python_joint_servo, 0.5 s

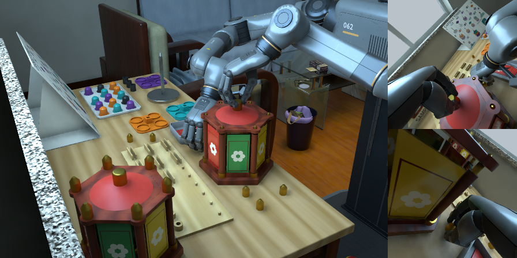R joints 49 61 -50 96 -120 50 -157, 609 -126 20, 7 3 -100, 92 40 8, 16, tips 17 30 124, 25 63 125, 6 63 125, -14 63 121. L joints 70 47 -53 117 55 -80 52, 570 -9 201, 6 0 -100, -89 46 -5, 11, tips 16 -32 123, 24 -56 123, 6 -64 125, -13 -56 121. Torso joints 498. Base. Camera 1121 753 627, -42 -77 -48, -87 50 -3
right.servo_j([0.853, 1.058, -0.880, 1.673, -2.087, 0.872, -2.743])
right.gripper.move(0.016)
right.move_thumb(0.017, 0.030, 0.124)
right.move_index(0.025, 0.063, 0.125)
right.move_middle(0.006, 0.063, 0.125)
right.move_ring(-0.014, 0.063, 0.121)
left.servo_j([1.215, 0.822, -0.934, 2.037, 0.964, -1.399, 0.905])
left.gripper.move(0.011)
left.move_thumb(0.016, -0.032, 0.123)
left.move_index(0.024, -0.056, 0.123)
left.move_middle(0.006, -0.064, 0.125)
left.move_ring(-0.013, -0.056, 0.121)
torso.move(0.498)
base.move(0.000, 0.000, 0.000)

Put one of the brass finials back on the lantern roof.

right.gripper.move(0.000)
right.move_thumb(0.019, 0.046, 0.120)
right.move_index(0.024, 0.052, 0.122)
right.move_middle(0.006, 0.055, 0.123)
right.move_ring(-0.014, 0.054, 0.121)
left.servo_j([1.199, 0.820, -0.946, 2.038, 0.941, -1.385, 0.908])
left.gripper.move(0.000)
left.move_thumb(0.022, -0.064, 0.109)
left.move_index(0.023, -0.043, 0.117)
left.move_middle(0.006, -0.046, 0.116)
left.move_ring(-0.013, -0.057, 0.121)
